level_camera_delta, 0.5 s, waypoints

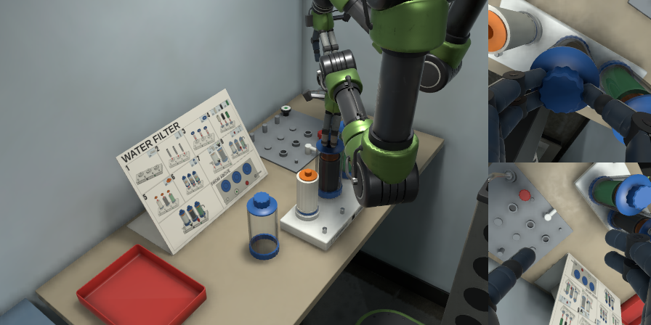R 190 635 1315, 5 98 -19, 26 -20 -94, 66, tips 0 -42 145, 12 41 147, -12 41 147. L 186 750 1091, -8 100 -5, 28 7 96, 30, tips 0 18 145, 12 -29 146, -12 -29 146. Base. Camera 1774, -4 60 80, 100 6 0

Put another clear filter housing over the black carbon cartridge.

R500500500t500500500i500500500m500500500 L504503497500564500485t500472486i500525492m500527491 B500500500
